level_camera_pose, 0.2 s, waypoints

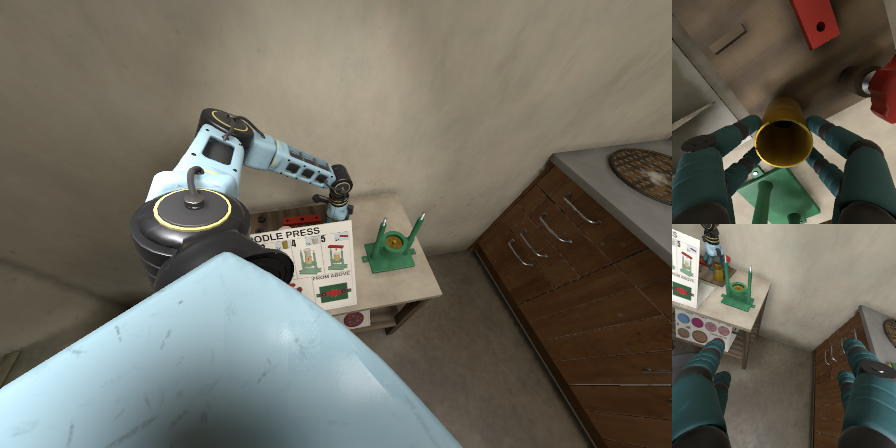R 524 296 -58, -11 58 81, 89 -31 34, 112, tips 19 -66 131, 19 66 131, -19 66 131, -19 -66 131. L 8 664 469, 1 100 0, 37 0 93, 43, tips 19 29 131, 19 -30 131, -19 -29 131, -19 28 131. Base. Head 49 54. Camera 749, 0 81 58, 100 0 0
R631574236489558581589469534112t500500500i500500500m500500500r500500500 L502666367501600500537500593043t500500500i500500500m500500500r500500500 B500500500 E500500

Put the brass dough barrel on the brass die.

L502666367500600500538500593023t500482494i500528491m500527491r500473491 B500500499 E499500
